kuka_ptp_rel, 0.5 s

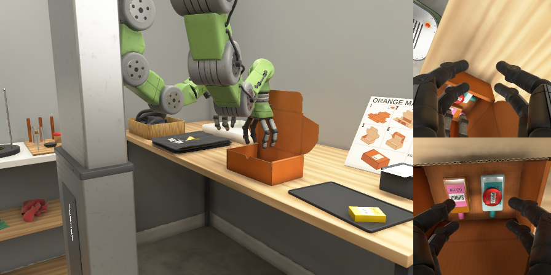R joints -34 24 20 65 127 138 71, 511 92 936, 2 1 -100, 0 100 1, 72, tips 18 -44 146, 18 44 146, -18 43 146, -18 -44 146. L joints 10 -7 49 78 66 -157 -91, 494 275 975, 7 4 -100, 85 52 8, 37, tips 18 26 146, 18 -26 147, -18 -26 146, -18 27 147. Torso joints 784. Base. Camera -321 -813 1211, 54 82 -21, 83 -55 -1

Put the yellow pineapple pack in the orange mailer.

R: PTP_REL {A1 11.86, A2 -21.69, A3 16.26, A4 12.15, A5 -13.09, A6 16.07, A7 -13.95}
L: PTP_REL {A1 0.11, A2 0.09, A3 -0.13, A4 0.01, A5 -0.01, A6 0.07, A7 -0.14}
L: GRIP(37.2)
